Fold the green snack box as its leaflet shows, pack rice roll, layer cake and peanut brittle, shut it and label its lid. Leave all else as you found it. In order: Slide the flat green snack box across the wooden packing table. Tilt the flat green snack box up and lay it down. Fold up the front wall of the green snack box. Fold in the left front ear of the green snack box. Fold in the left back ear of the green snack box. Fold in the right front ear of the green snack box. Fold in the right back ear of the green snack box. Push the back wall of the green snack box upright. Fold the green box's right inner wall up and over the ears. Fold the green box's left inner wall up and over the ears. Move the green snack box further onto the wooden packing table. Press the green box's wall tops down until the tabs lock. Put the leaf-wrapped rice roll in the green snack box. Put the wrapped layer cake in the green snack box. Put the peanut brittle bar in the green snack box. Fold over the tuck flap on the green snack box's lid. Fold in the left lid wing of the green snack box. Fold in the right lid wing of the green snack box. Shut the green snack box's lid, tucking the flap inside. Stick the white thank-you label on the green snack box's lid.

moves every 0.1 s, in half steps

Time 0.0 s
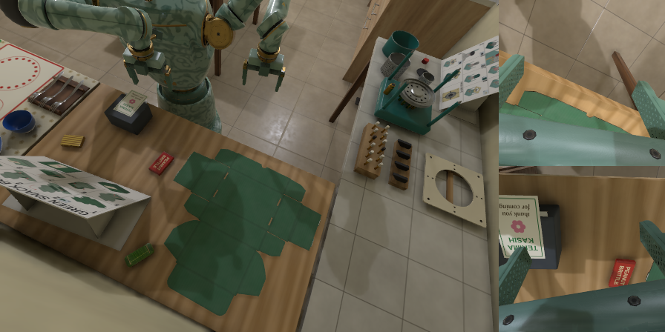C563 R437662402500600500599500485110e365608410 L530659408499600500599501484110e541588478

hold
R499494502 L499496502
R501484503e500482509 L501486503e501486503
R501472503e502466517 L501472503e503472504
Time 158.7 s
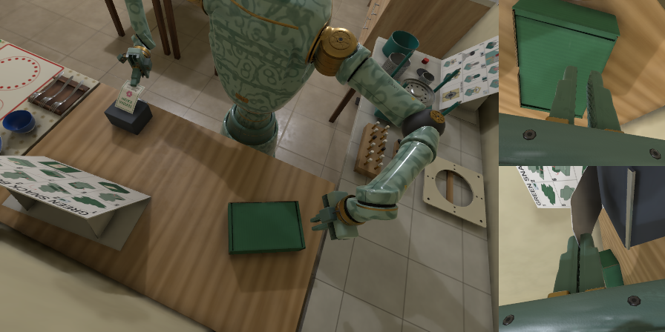C563 R415674411499513401505599513000e409606504 L564662284475597499505500400012e629612338

R552460437500494500500
R565484419500492500500
R569494417500492500500
R572496416500490500500
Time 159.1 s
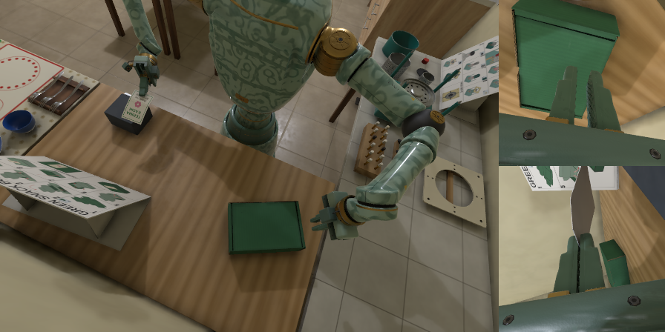C563 R429670394505513401505599513000e406612499 L564662284476597499505500400012e629612338

R572496416500490500500
R570498415502492501500
R572498416502492501500e481562420
R573498417502492501500e484558410
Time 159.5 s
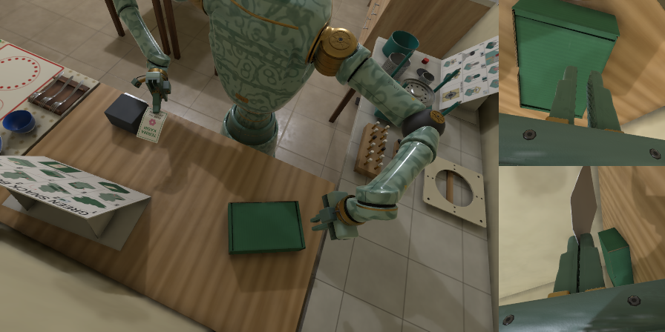C563 R444670376512514402503599514000e402625485 L564662284476597499505500400012e629612338

R571500417502492501500e491554402
R572502420503492499500e497550399
R573500421501492498500e500534385
R575500422500492500500e503504361
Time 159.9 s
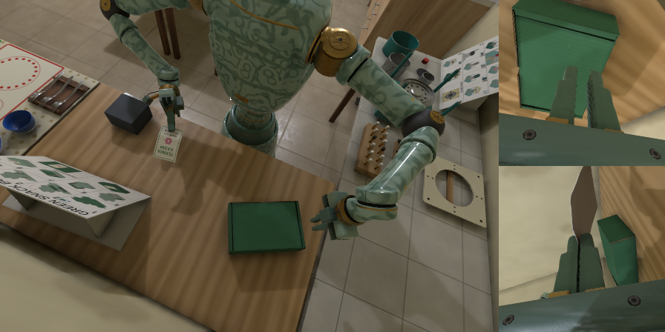C563 R459670359518514403503599515000e400635462 L564662284476597499505500400012e629612338

R580500422502492501500e511484347
R580502425502492501500e523480354
R579502427502492501500e535486369
R581502428502492501500e545492386
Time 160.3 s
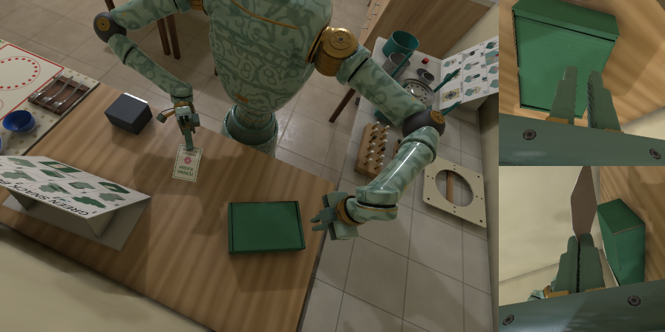C563 R477670342524515404502599515000e405633432 L564662284476597499505500400012e629612338

R584502431503492499500e553488390
R585502434501492498500e562480395
R586502432500490500500e572472398
R587502433502492501500e576480411
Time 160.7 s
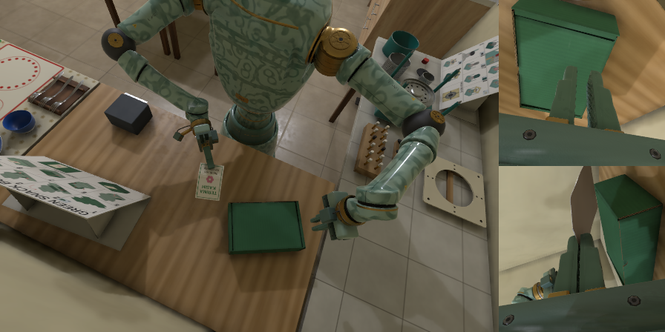C563 R495671327531515406501599516000e418629409 L564662284476597499505500400012e629612338

R586504435502492501500e577492427
R587504438503492499500e584486431
R587504438501492498500e586486439
R587504438500492500500e584500452
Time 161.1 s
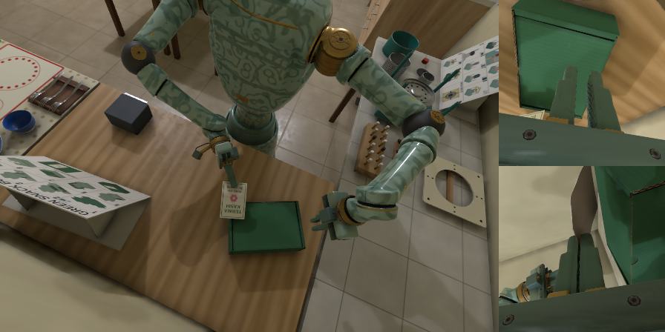C563 R514672313536515408500599516000e436627394 L564662284476597499505500400012e629612338

R586506437502492501500e585512463
R585506438503492499500
R581502441503492499500
R550502465
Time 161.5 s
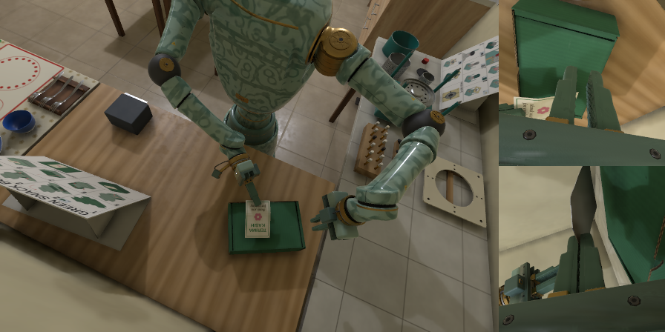C563 R531673300541516410499599517000e455630387 L565662284476597499505500400012e629612338

hold
hold
R496500503
hold
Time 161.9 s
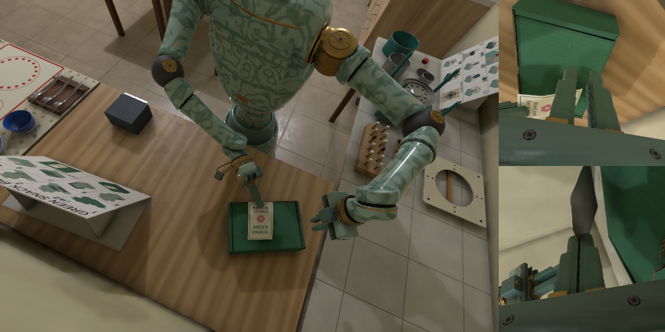C563 R532673299541516410499598517000e457630386 L564662284476597499505500400012e629612338

hold
R500514500 L457514495
R502528501 L414530491
R501536503500498500500 L395538490
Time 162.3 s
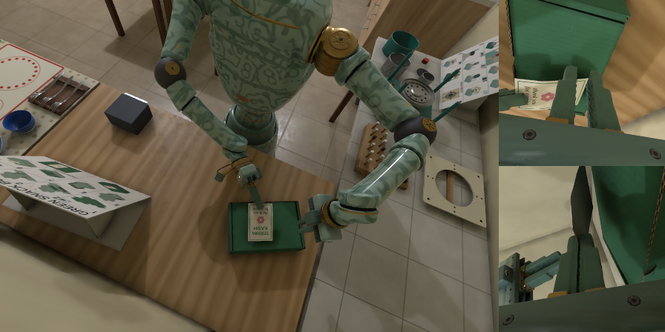C563 R532677299541516410499598517000e458633387 L553666283476597499505500400012e624615334

R501534503 L393538489
R501534503 L395536490
R503532504 L403540492
R501520503 L431558493498500499500
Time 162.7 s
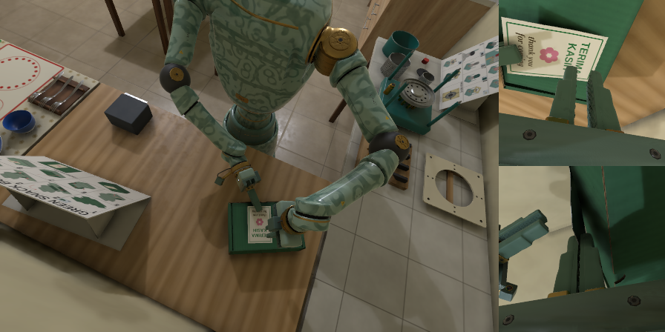C563 R532684300542516411499598517000e461638389 L532675281476597499505500400012e607621325

L466574496
L489562499
R502498501 L497542501
L500518500
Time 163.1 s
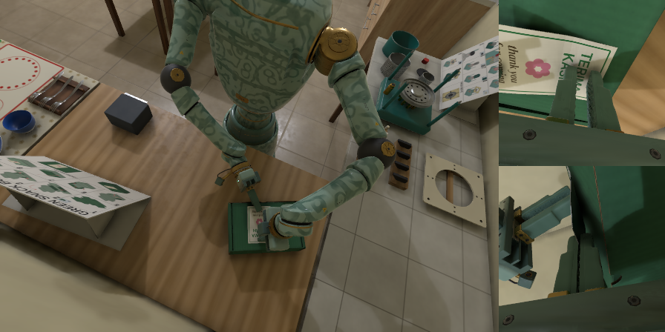C563 R532684299542516411499598517000e461639389 L529687281476597499505500400012e602626325

hold
L502502501
hold
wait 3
R499498502
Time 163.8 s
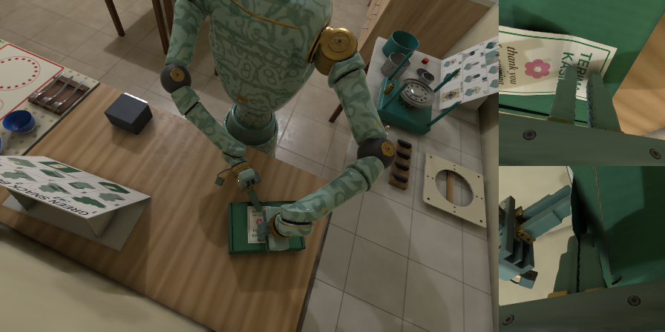C563 R532684300542516411499598517000e461639389 L529687281476597498505500400012e602627325

hold
hold
R499498502500500500512
hold
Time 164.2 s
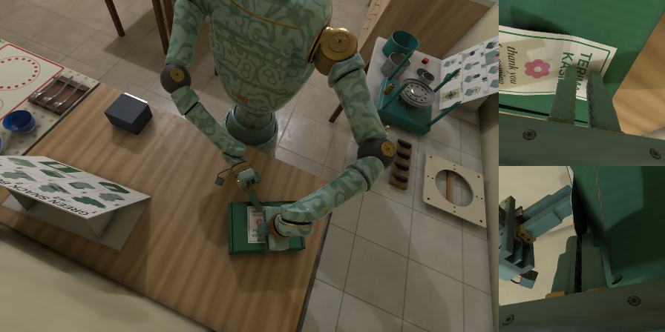C563 R532684300542516411499598518012e461639389 L529687281475597498505500400012e602627325

hold
hold
R496498512
R490494527
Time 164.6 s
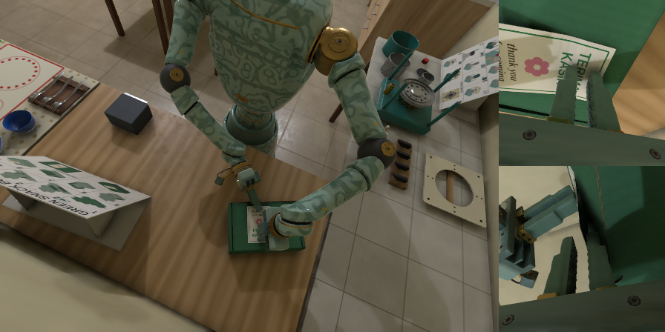C563 R532684300542516411499598517012e460639389 L529687281475597498505500400011e602627325

R479490536500500500504
R463486535502502501500
R446482521506502506515 L499494511
R426474504510500507500 L498482529
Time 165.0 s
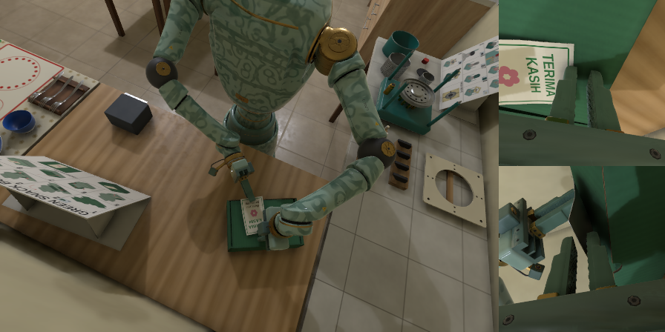C563 R525682307541519411497598520012e450634390 L529687282476597499505500400012e603627325

R410470491511500508526 L496478541
R407468487512500511500 L495490547
R407468487512502511522e451420508 L496506538
R407470487513502509500e462414507 L500520518
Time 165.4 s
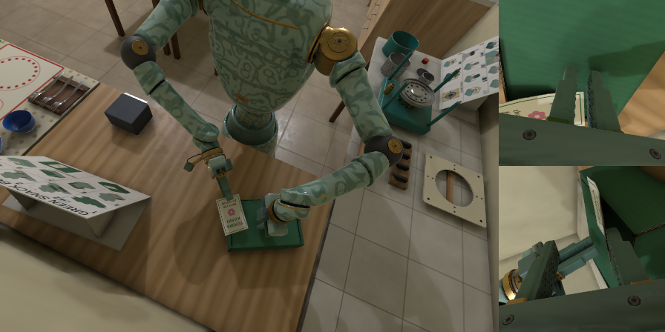C563 R505675305539530413490595528049e437619391 L528685290476597498505499400012e607626326

R407470487513500509511e467416512 L502522505
R405468486513500509500e468424517
R428476491511502508500e479444514 L500494509
R463488496e492470507 L499480520
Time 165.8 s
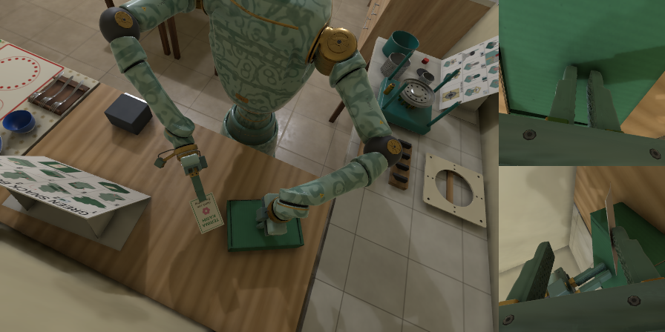C563 R486670302536540416485592537060e431604394 L529687291476597498505500400012e607626327

Re503488499 L498476530
L498490538
L498510530
L499522515
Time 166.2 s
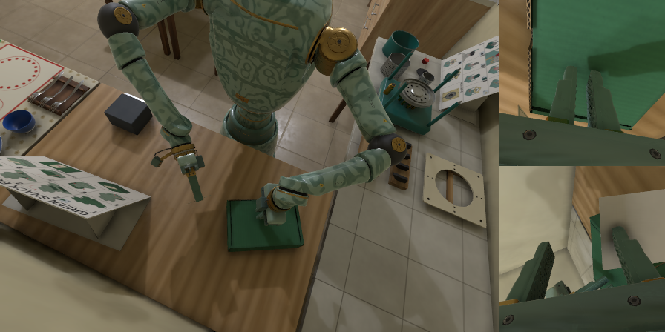C563 R485669302535541416484591538060e431602394 L528685298476597498505499400012e610625327

L500520504
hold
hold
L500504500
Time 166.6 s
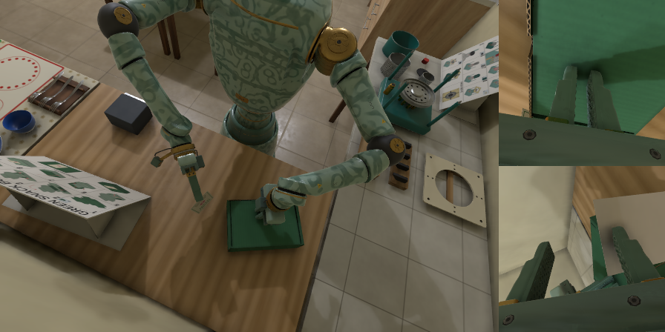C563 R485669302535541416484591538060e431602394 L528687298475597498505500400012e610626328

hold
hold
hold
hold
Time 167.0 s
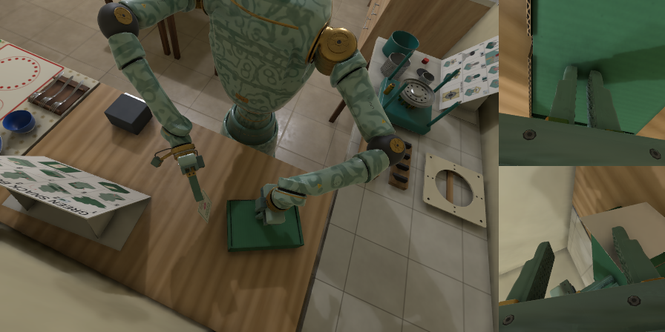C563 R485669302535541416484591538060e431602394 L528687298475597498505500400012e610626328

hold
hold
hold
hold
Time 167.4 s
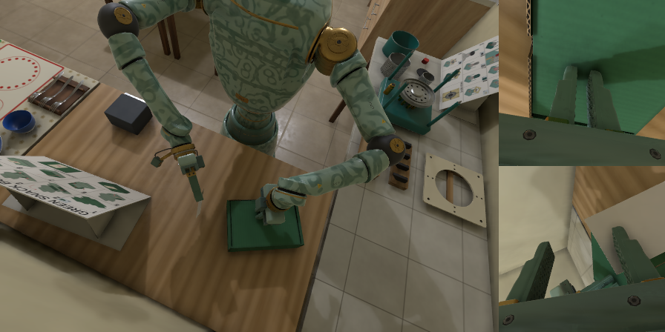C563 R485669302535541416484591538060e431602394 L528687298475597498505500400012e610626328

hold
hold
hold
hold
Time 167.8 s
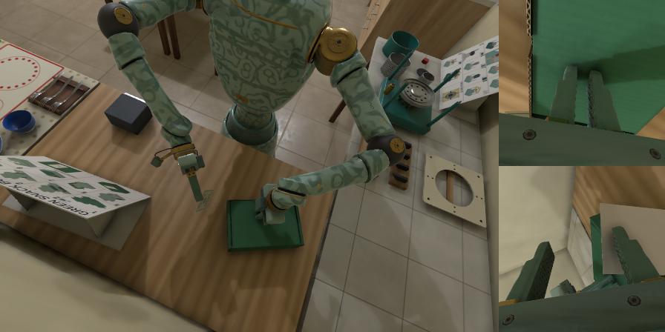C563 R485669302535541416484591538060e431602394 L528687298475597498505500400012e610626328

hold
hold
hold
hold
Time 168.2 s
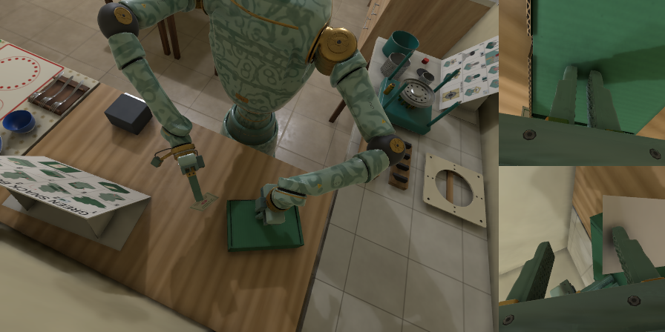C563 R485669302535541416484591538060e431602394 L528687298475597498505500400012e610626328

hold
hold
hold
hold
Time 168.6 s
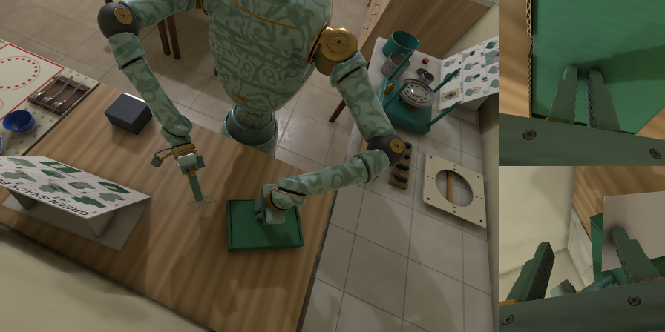C563 R485669302535541416484591538060e431602394 L528687298475597498505500400012e610626328

R506484489492510498500 L498470499501506503500
R511470479485522499500 L496438495502512505500
R515462476482528500500 L494430490502518510500
R512462477483528498500 L491440486501522514500
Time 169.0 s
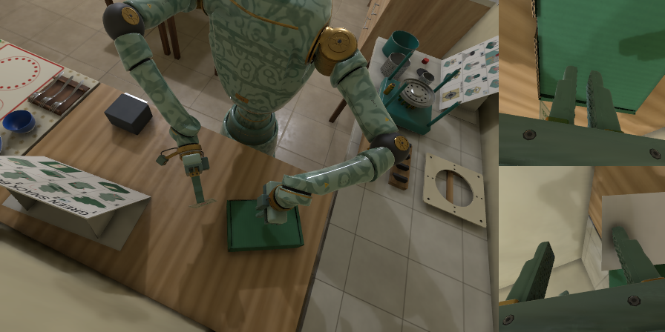C563 R487664299524533409490594531060e437600391 L527678297472596501497500400012e610623327

R509462478481528497500 L490448485501524516500
R509464478481528497500 L490452485501524516500
R511464479481528497500e543506482 L495470493500516509500e499488497
R511462479481528497500e538518484 L498488499
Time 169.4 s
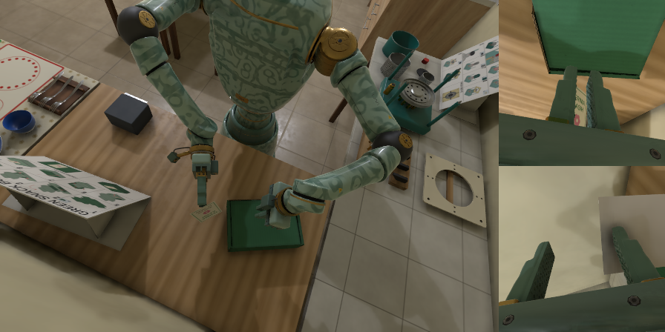C563 R489656293506520402497598520060e446599387 L526669295463593507481500402012e610621327

R510462481481528497500e534524486
R509466482483526498500e533526488
R507478490489516499500e523518492
hold
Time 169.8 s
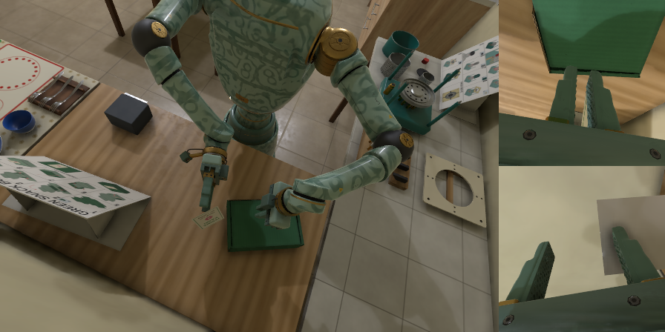C563 R491650290489509401501600509060e453604384 L526668295463593507481500402012e610621327

hold
hold
hold
hold
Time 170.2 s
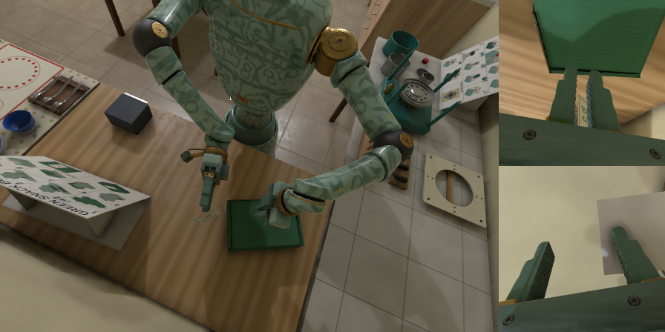C563 R491650290489509401501600509060e453604384 L526668295463593507481500402012e610621327

B500500501
B501501504
B502502507
R500500500 B502503509
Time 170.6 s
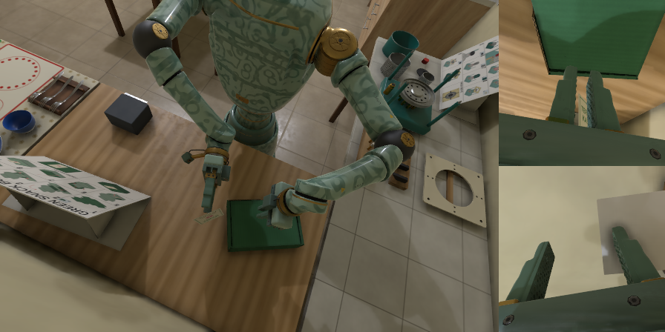C563 R493650289490509401501600509060e453604383 L527668294463593506482500402012e612621327

B502504511
B503504513
B503504515
B503505516
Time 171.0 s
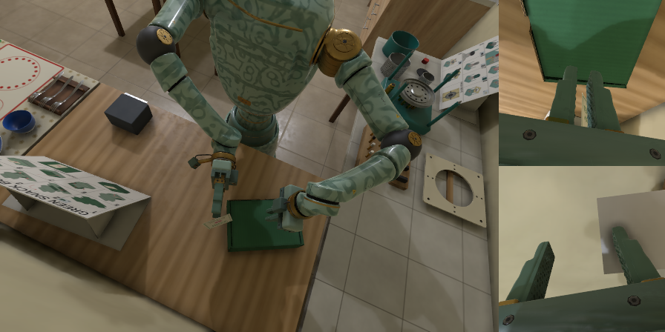C563 R500650285494509401501600509060e457604378 L534668292463593505486500401012e617621328

B503505516
B504505517
B504505517
B503505516
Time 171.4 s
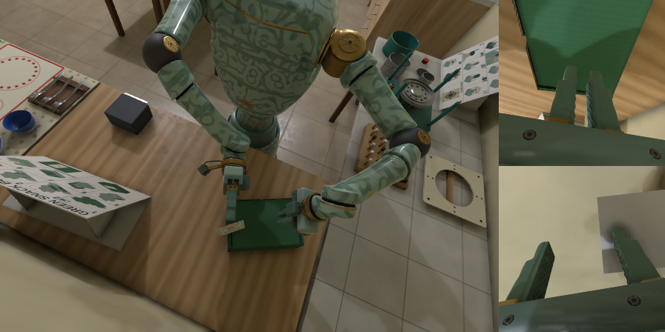C563 R509650281499509400500600509060e461604372 L543668290463593503491500400012e624621330

B503505515
B503504513
B502503511
B502503509
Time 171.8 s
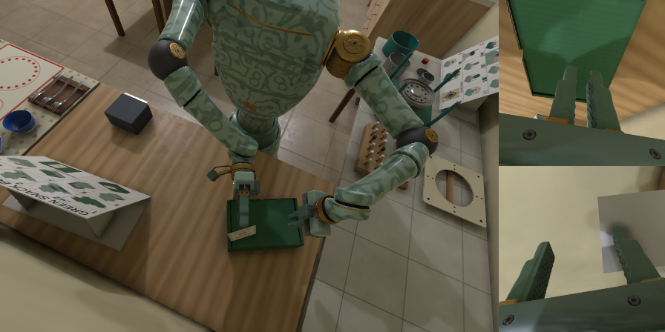C563 R516650278503509400500600509060e465604367 L550668288463593502495500400012e629621332

B502502507
hold
B500501502
B500501503
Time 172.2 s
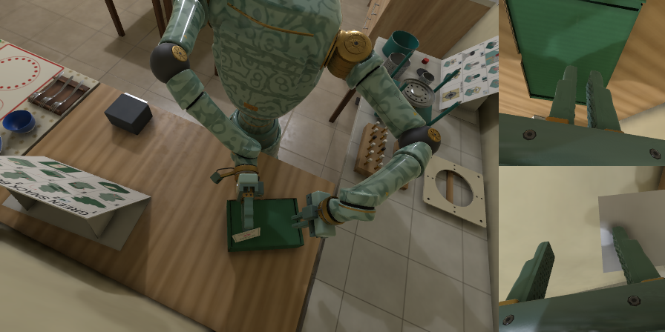C563 R519650277504509400500600509060e467604365 L552668288463593501496500400012e631621332

B501502507
B503503510
B503504513
B503505515
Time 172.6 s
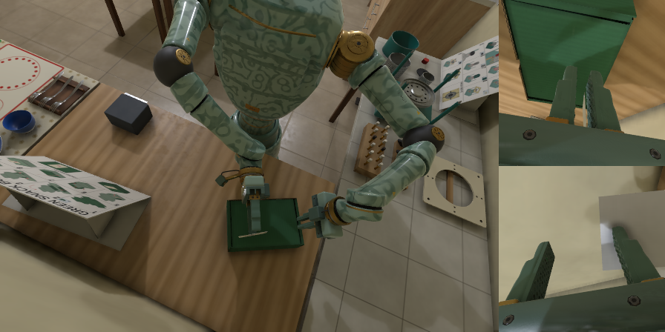C563 R524650276507509401499600509060e469604362 L557668287463593500499500400012e635621334

B503505515
B503504515
B503504513
B502503509
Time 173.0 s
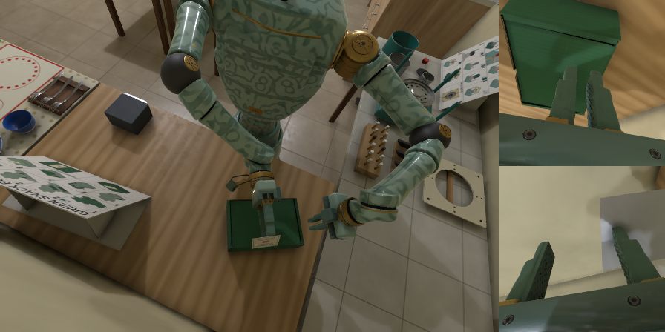C563 R532650273511509401499600509060e474604357 L565668286463593498503500400012e641621336

B501502505
hold
hold
hold
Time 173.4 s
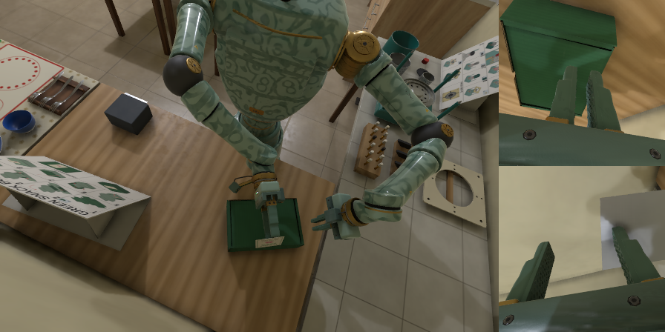C563 R534650273512509401499600509060e475604356 L567668286463593498504500400012e642621336

hold
hold
hold
hold
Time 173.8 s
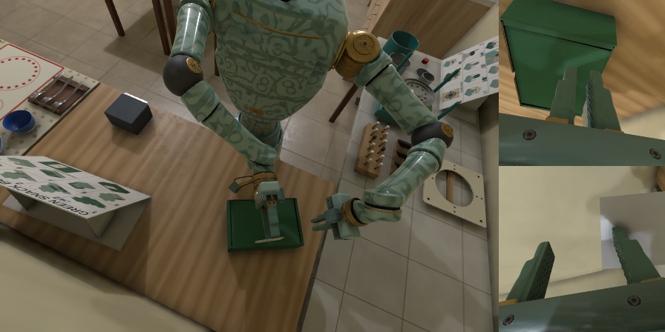C563 R534650273512509401499600509060e475604356 L567668286463593498504500400012e642621336

hold
hold
hold
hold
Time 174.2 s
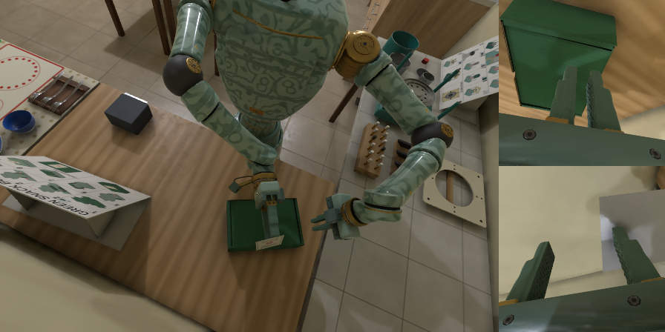C563 R534650273512509401499600509060e475604356 L567668286463593498504500400012e642621336

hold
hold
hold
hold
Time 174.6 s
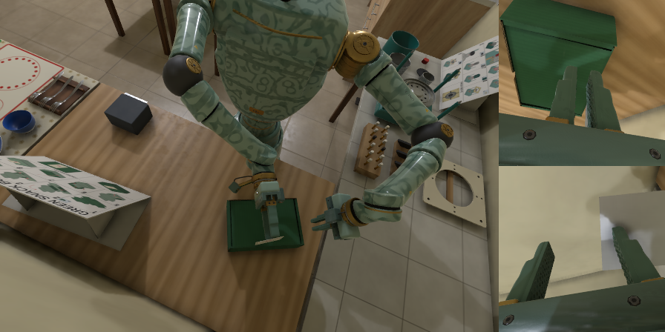C563 R534650273512509401499600509060e475604356 L567668286463593498504500400012e642621336

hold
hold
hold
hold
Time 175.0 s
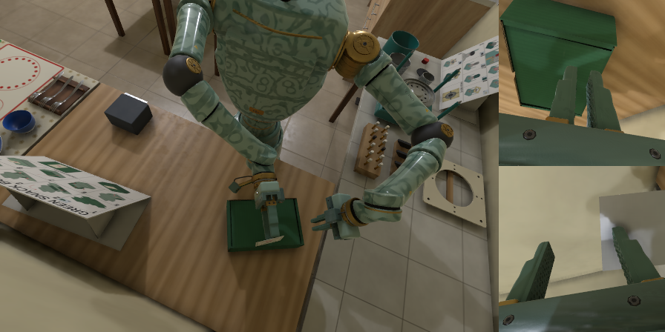C563 R534650273512509401499600509060e475604356 L567668286463593498504500400012e642621336

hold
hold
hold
R499504506498504504485
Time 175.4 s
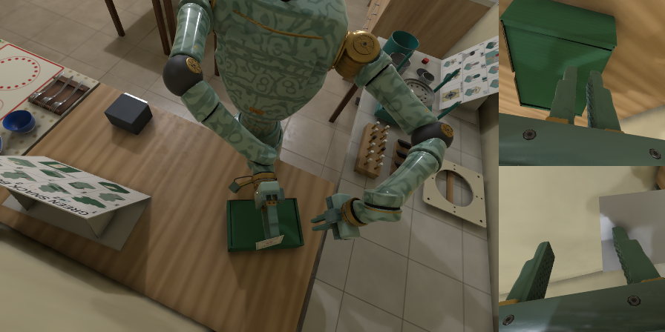C563 R534650273512509401499600509060e475604356 L567668286463593498504500400012e642621336

R497510510498506508470e507510499
R497512510497506510500e503518499
R497512510497508510500e504518500
R497512510497508510500
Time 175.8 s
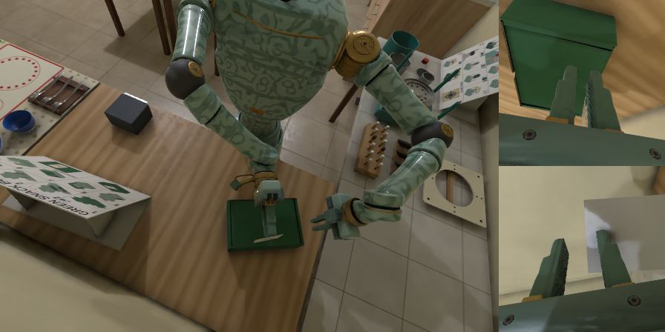C563 R533652275507508401493599507030e476607356 L567668286463593498504500400012e642621336

R499512511496508507500
R499512511496508507500
R497510510497506510500e527492501
R496506507499504506500e518492500
